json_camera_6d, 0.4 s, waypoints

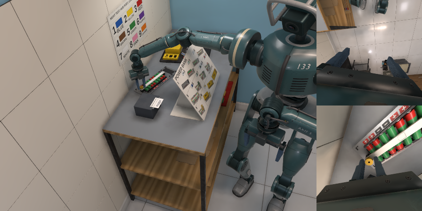R -104 -117 1615, 12 78 62, 93 -30 21, 28. L 381 163 967, 13 72 68, 74 39 -55, 110. Base. Camera 1044, -13 -72 -68
{"right": {"position": [-0.104, -0.117, 1.615], "rotation": [-0.348, -0.548, 0.760, 0.930, -0.304, 0.207], "gripper": 0.028}, "left": {"position": [0.381, 0.163, 0.967], "rotation": [0.659, -0.572, 0.488, 0.742, 0.385, -0.549], "gripper": 0.110}, "base": [0.000, 0.000, 0.000]}

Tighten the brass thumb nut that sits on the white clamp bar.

{"right": {"position": [-0.104, -0.117, 1.615], "rotation": [-0.527, -0.474, 0.705, 0.841, -0.410, 0.353], "gripper": 0.028}, "left": {"position": [0.381, 0.163, 0.967], "rotation": [0.659, -0.572, 0.488, 0.742, 0.385, -0.549], "gripper": 0.110}, "base": [0.000, 0.000, 0.000]}
